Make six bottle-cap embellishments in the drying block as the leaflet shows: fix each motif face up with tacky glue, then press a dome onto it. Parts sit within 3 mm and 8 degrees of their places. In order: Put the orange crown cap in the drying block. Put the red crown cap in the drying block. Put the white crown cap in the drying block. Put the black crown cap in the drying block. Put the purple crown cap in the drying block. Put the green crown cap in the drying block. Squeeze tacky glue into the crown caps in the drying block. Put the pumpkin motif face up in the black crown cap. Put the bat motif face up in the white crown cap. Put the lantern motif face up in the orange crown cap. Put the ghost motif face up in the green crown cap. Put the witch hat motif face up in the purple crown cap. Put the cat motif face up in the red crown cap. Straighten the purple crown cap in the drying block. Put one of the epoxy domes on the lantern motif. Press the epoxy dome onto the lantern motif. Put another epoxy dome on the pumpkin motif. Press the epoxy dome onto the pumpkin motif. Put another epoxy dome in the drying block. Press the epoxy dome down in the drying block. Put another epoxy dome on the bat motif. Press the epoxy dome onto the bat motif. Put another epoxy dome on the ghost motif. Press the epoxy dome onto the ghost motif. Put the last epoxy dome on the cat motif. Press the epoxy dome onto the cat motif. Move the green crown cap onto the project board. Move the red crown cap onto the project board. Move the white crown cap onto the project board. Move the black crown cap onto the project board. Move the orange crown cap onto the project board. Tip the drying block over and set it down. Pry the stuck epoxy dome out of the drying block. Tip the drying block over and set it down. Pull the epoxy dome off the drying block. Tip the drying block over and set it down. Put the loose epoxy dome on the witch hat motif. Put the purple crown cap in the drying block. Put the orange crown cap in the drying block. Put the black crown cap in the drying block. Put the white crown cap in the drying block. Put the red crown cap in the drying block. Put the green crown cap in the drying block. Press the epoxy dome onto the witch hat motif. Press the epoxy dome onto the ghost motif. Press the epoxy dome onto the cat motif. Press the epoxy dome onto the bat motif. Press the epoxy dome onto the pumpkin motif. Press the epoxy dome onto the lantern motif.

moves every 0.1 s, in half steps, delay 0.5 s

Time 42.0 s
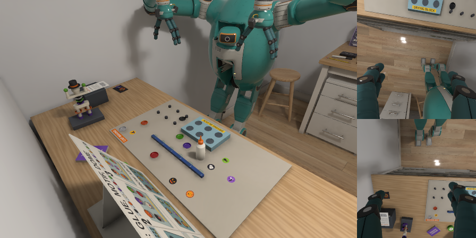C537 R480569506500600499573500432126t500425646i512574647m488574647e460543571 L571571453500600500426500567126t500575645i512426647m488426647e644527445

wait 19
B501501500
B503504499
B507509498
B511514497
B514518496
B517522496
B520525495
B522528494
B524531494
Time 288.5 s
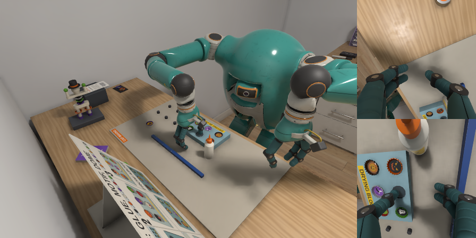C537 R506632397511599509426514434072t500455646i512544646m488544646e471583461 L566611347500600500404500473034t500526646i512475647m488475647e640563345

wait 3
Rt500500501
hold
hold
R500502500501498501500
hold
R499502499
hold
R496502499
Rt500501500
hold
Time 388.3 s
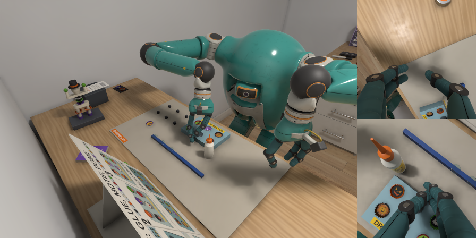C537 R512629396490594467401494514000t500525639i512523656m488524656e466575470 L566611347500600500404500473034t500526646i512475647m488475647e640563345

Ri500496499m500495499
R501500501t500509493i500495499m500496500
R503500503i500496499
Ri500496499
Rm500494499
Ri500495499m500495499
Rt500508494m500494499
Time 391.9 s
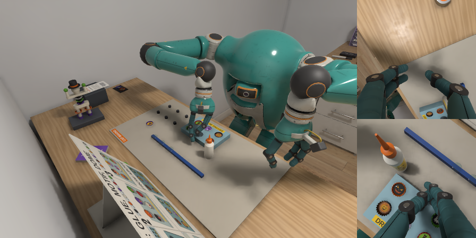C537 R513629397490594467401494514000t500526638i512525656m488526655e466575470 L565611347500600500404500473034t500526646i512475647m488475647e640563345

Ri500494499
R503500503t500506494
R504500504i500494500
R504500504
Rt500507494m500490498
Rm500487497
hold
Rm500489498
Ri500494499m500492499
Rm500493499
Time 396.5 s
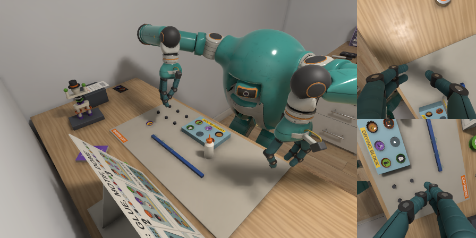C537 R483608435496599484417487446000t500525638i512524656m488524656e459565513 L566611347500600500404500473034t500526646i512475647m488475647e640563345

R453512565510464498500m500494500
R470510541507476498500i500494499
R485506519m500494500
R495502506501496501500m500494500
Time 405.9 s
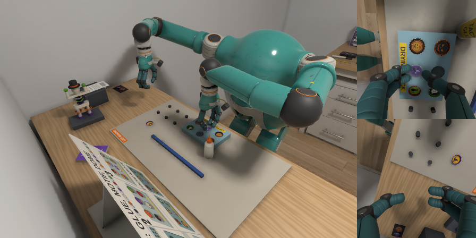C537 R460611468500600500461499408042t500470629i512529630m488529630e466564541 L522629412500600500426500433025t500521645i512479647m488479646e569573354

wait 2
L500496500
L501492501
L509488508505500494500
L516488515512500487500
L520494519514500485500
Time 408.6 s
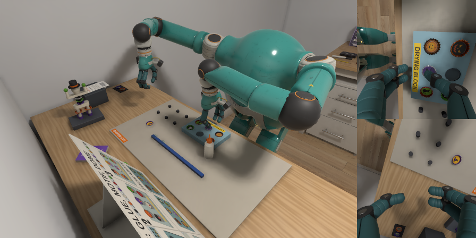C537 R460611468500600500461499408042t500470629i512529630m488529630e466564541 L527629417511599510427515433033t500525645i512475647m488475646e569576354

L486492495
L467494488499500501500t500497499
L440496477496500504500e485488513
L417498466495500506500
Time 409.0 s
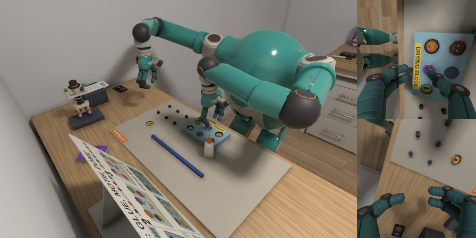C537 R460611468500600500461499408042t500470629i512529630m488529630e466564541 L527626417512599510427516434039t500531647i512475647m488475646e569574354

L404500462493500507500
L400504461493500507500
L397506458493500510500
L398512459493500510500
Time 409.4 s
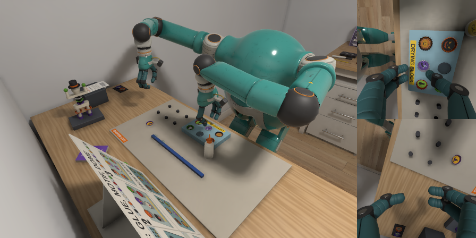C537 R460611468500600500461499408042t500470629i512529630m488529630e467564541 L520624414511599509427514433035t500527646i512475647m488475646e567573356

L401522459492500509500
L408528463493502507500
L430524473495502506500
L456516483496500504500
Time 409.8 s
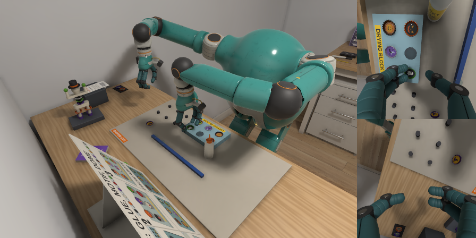C537 R460611468500600500461500408042t500470629i512529630m488529630e467563541 L501624407507600506426509433035t500527646i512475647m488475646e561572361

L479508494
L494504497499500504500
hold
L500500500
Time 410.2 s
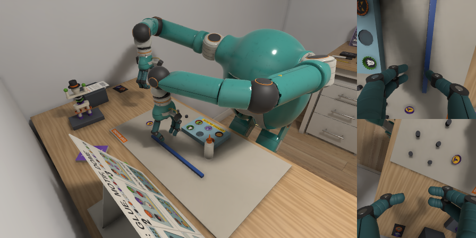C537 R459611468500600500461500408042t500470629i512529630m488529630e467563541 L480630398502600501426502433035t500527646i512475647m488475646e550575373

L499502501
L499512499
L498524496
L499522499
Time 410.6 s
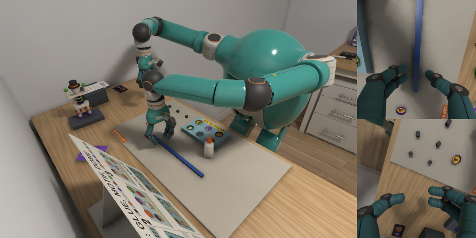C537 R460611468500600500461499408042t500470629i512529630m488529630e467563541 L477631397500600500426500433035t500527646i512475647m488475646e549576374

L500514500
hold
hold
Lt500499500
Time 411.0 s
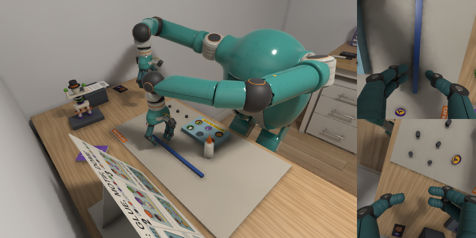C537 R460611468500600500461499408042t500470629i512529630m488529630e467563541 L477633396500600500426500433035t500527646i512475647m488475646e549577375

hold
Lt500491500i500508500m500508500
Lt500498499i500501500m500501500
Lt500494498i500504499m500503499
Lt500495498i500504499m500503499
Lt500495499
Li500503500m500503500
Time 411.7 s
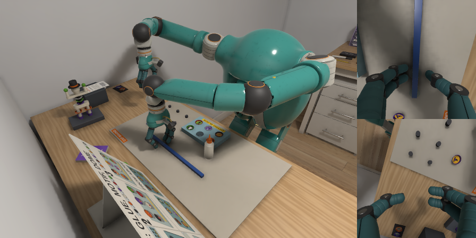C537 R460611468500600500461499408042t500470629i512529630m488529630e467563541 L477635396500600500426500433034t500527646i512475646m488475646e549578374

hold
Lt500498500i500501500
Lm500502500
Li500502500
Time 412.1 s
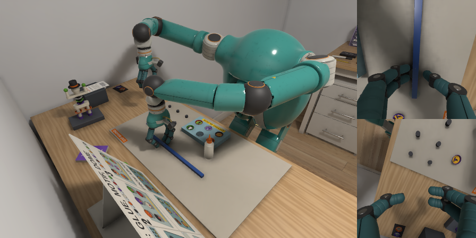C537 R460611468500600500461499408042t500470629i512529630m488529630e467563541 L477635396500600500426500433022t500520644i512480646m488480646e549578374

hold
Lt500498500
Lm500502500
L500492500t500497499
L500474500i500503499m500503499
L506462505m500503499
L520458513
L546468530t500497499
L574484547i500502500
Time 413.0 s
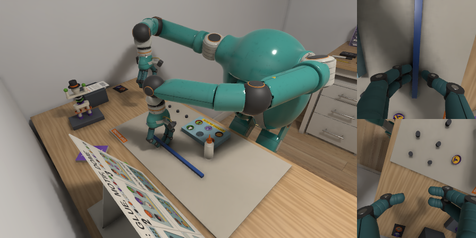C537 R460611468500600500461499408042t500470629i512529630m488529630e467563541 L477635396500600500426500433019t500518645i512482646m488482646e549577374

L588498558
L593502562
L581502554
L558500538
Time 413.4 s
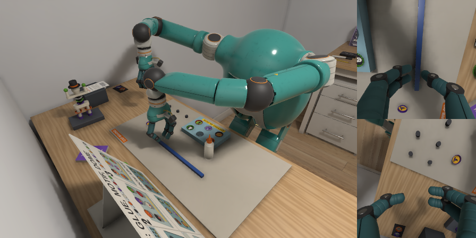C537 R460611468500600500461499408042t500470629i512529630m488529630e467563541 L480627398500600500426500433018t500518645i512483646m488483646e551573371

L532500522501498496500
hold
L501502501501500499500
hold
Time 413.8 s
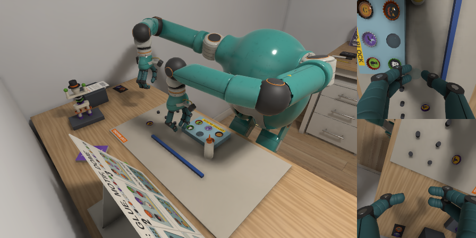C537 R460611468500600499461499408042t500470629i512529630m488529630e467563541 L498626411499600499426499433018t500518645i512483646m488483646e558572364

hold
L500508500
L499518499
L499518499
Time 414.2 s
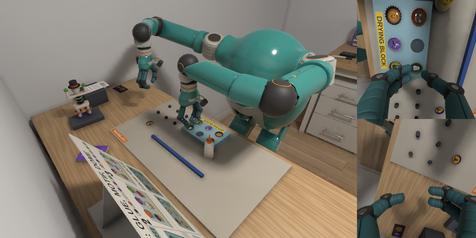C537 R460611468500600500461499408042t500470629i512529630m488529630e467563541 L504626415500600500426500433018t500518645i512483646m488483646e558572363

L499510499
L500504500
hold
hold
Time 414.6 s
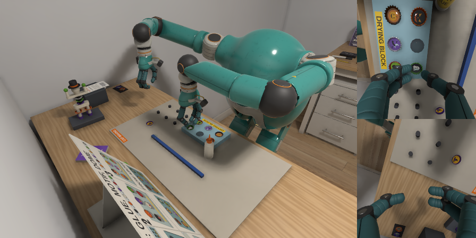C537 R460611468500600500461499408042t500470629i512529630m488529630e467563541 L504627415500600500426500433018t500518645i512483646m488483646e559573363

hold
hold
Lt500498500i500501500m500501500
Lt500499500i500501500m500501500
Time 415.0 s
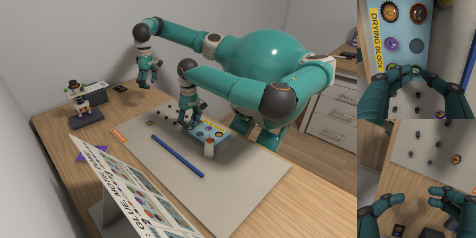C537 R460611468500600500461499408042t500470629i512529630m488529630e467563541 L504629414500600500426500433018t500518645i512483646m488483646e558574363

Lt500502500i500498500m500498500
Lt500503500i500497500m500497500
Lt500504500i500496500m500496500
Lt500505500i500494500m500495500
Lt500505500m500495500
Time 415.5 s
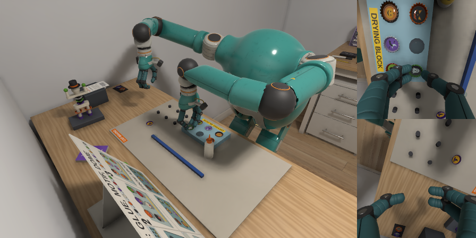C537 R460611468500600500461499408042t500470629i512529630m488529630e467563541 L504629414500600500426500433019t500518645i512482647m488482646e558574363

hold
hold
hold
hold
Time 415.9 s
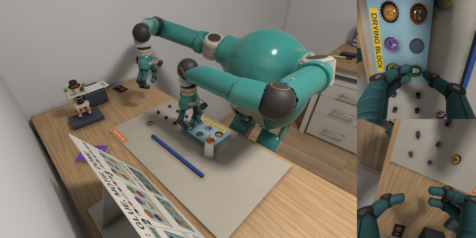C537 R460611468500600500461499408042t500470629i512529630m488529630e467563541 L504629414500600500426500433027t500522645i512478647m488479646e558574363

hold
L500498500
L500494500
L504490504503500497500
L513486512508500491500
L519490518512500487500
L523498519514500485500
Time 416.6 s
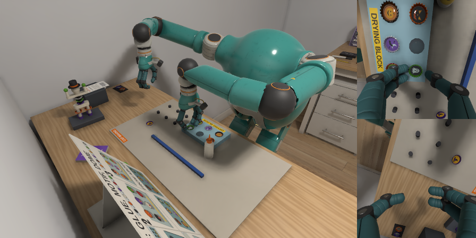C537 R460611468500600500461499408042t500470629i512529630m488529630e467563541 L504629414500600500426500433033t500526645i512475647m488475646e558574363

L517508514511500488500
L507514507
L501516501
L500516500
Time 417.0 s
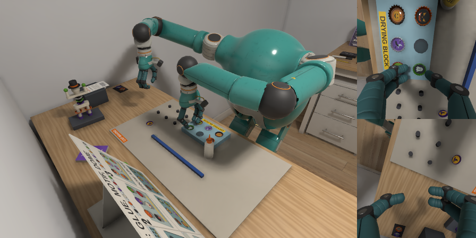C537 R460611468500600500461499408042t500470629i512529630m488529630e467563541 L507627417506600506426508433034t500526645i512475647m488475646e558574363

L501514501501500499500t500501501
L501512501
Lt500503502
hold
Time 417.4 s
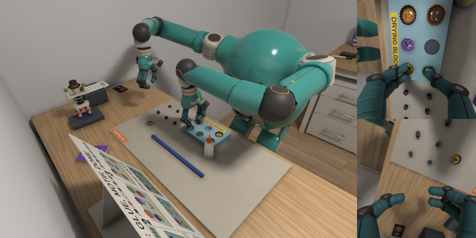C537 R460611468500600500461499408042t500470629i512529630m488529630e467563541 L509629419511599510427515433033t500525645i512475647m488475646e558576363

Lt500504502
hold
Lt500505502
hold
hold
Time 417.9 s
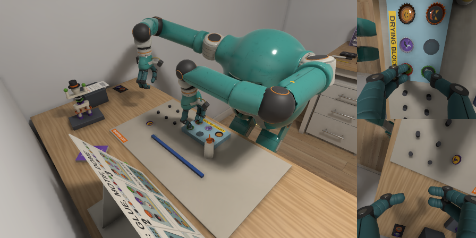C537 R460611468500600500461499408042t500470629i512529630m488529630e467563541 L509629419510599510427515433032t500524645i512475647m488475646e558576363

L501504501t500506503
L501496501
L500488500
L500482500t500504501
L500482500t500499499
L497488497t500497498
L484492493499500501500
